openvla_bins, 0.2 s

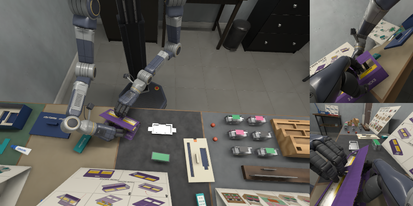R -201 137 785, 28 6 96, 87 40 -28, 69, tips 16 6 124, 23 91 125, 6 90 125, -10 40 65, -21 40 58. L -190 51 798, -35 82 45, 44 -28 85, 37, tips 15 -21 124, 21 -73 125, 4 -73 125, -12 -65 119, -27 -75 109. Base. Camera 1570, 1 -49 -87

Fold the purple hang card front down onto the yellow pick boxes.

127 127 123 128 128 128 195 128 128 128 128 128 128 128 128 128 128 128 128 128 128 128 125 131 128 132 127 129 97 128 128 128 128 128 128 128 128 128 128 126 129 128 128 128 128 128 128
